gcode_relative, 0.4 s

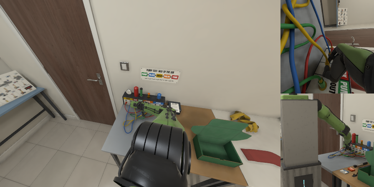R 378 -693 45, 20 -73 -65, 97 24 3, 3, tips 18 34 106, 18 58 109, 7 45 62, -10 44 56. Base. Head -69 40. Camera 80 -77 773, 28 -71 -64, -93 -36 0

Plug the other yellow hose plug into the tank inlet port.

G91 G1 X-0.3 Y-0.3 Z0.1 A0.0 B0.0 C0.0 S0.0
M100 (thumb) 0.5 7.7 -5.0
M100 (index) 1.4 -7.5 -7.4
